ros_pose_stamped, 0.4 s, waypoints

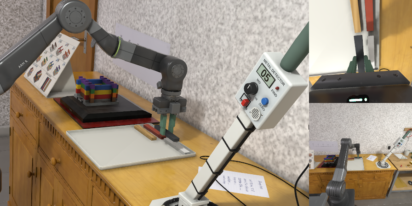R 714 -163 69, 0 0 -100, 100 -1 0, 21. Base. Camera -39 -1327 559, 49 83 -27, 87 -48 10
pose: {position: {x: 0.7138, y: -0.1630, z: 0.0694}, orientation: {x: 0.711, y: 0.704, z: 0.002, w: 0.001}}
gripper: {position: 0.0212}
base: {forward: 0.0000, left: 0.0000, turn_left: 0.000}

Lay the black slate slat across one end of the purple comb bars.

pose: {position: {x: 0.6986, y: -0.0516, z: 0.1489}, orientation: {x: 0.830, y: 0.558, z: -0.001, w: 0.001}}
gripper: {position: 0.0134}
base: {forward: 0.0000, left: 0.0001, turn_left: 0.000}
